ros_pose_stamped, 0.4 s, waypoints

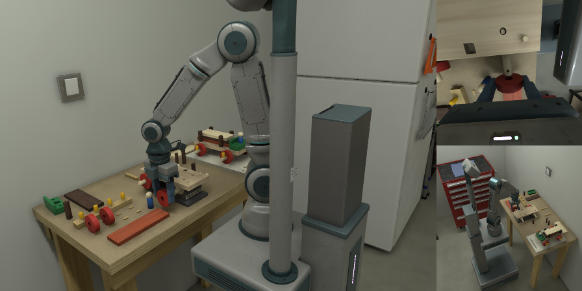R 349 143 58, 0 0 -100, -100 1 0, 56. Base. Camera -415 743 575, 62 -71 -35, -76 -64 -5
pose: {position: {x: 0.3494, y: 0.1430, z: 0.0584}, orientation: {x: 0.705, y: -0.710, z: 0.001, w: 0.001}}
gripper: {position: 0.0558}
base: {forward: 0.0000, left: 0.0000, turn_left: 0.000}

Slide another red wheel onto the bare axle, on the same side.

pose: {position: {x: 0.3498, y: 0.1398, z: 0.0579}, orientation: {x: 0.704, y: -0.710, z: 0.001, w: -0.001}}
gripper: {position: 0.0459}
